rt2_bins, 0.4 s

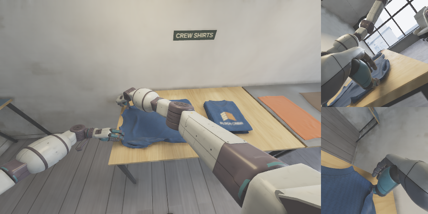R 863 255 47, 37 -7 -93, 35 93 7, 31, tips 21 33 153, 30 84 155, 6 84 154. L 521 251 46, 6 -64 -76, 3 77 -64, 31, tips 21 -32 153, 30 -84 155, 6 -84 155. Base. Head -5 45. Camera 118 -7 745, 70 -6 -71, -9 -100 0

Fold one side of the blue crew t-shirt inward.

0 124 136 153 128 128 128 181 128 128 128 128 129 128 128 129 128 128 151 151 142 137 142 181 129 129 128 128 127 128 128 127 128 128 128 128 128 128
